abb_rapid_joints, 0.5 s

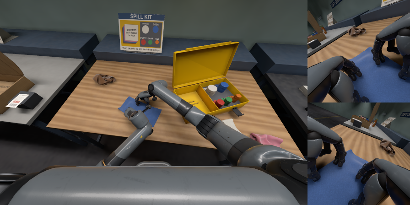R joints 39 12 -44 70 65 -61 -27, 547 85 19, -23 12 -97, 36 93 4, 51, tips 17 13 124, 27 81 125, 6 80 124, -13 40 67. L joints -6 13 -43 105 -35 -86 104, 461 132 19, 23 -10 -97, -56 -83 -4, 51, tips 17 -13 123, 27 -81 125, 6 -81 125, -13 -40 66. Torso joints 716. Base. Head 0 55. Camera 121 0 660, 57 0 -82, 0 -100 0
T_ROB_R: MoveAbsJ [39.2,11.5,-43.6,70.1,65.4,-60.7,-26.5], vmax, fine, tool0;
T_ROB_R: g_MoveTo 51.1;
T_ROB_R: Set_thumb [16.8,13.0,123.6];
T_ROB_R: Set_index [26.6,80.9,124.6];
T_ROB_R: Set_middle [5.6,80.2,124.3];
T_ROB_R: Set_ring [-13.1,40.0,66.6];
T_ROB_L: MoveAbsJ [-5.6,12.9,-42.6,105.2,-35.3,-86.1,103.7], vmax, fine, tool0;
T_ROB_L: g_MoveTo 51.5;
T_ROB_L: Set_thumb [16.9,-12.7,123.5];
T_ROB_L: Set_index [26.6,-80.7,124.9];
T_ROB_L: Set_middle [5.6,-80.7,124.6];
T_ROB_L: Set_ring [-13.1,-40.3,66.4];
Set_torso [716.1];
Set_base [0.0,0.0,0.0];
Set_head [0.1,55.1];

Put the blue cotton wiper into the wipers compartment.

T_ROB_R: MoveAbsJ [39.4,11.2,-43.8,69.0,65.6,-60.6,-27.1], vmax, fine, tool0;
T_ROB_R: g_MoveTo 42.3;
T_ROB_R: Set_thumb [16.8,17.7,123.5];
T_ROB_R: Set_index [26.7,75.9,124.6];
T_ROB_R: Set_middle [5.6,76.3,124.6];
T_ROB_R: Set_ring [-13.5,40.5,66.2];
T_ROB_L: MoveAbsJ [-5.4,12.8,-42.5,104.6,-35.0,-85.7,103.8], vmax, fine, tool0;
T_ROB_L: g_MoveTo 41.0;
T_ROB_L: Set_thumb [16.9,-18.6,123.4];
T_ROB_L: Set_index [26.6,-75.5,124.9];
T_ROB_L: Set_middle [5.6,-75.7,124.4];
T_ROB_L: Set_ring [-13.3,-40.9,66.8];
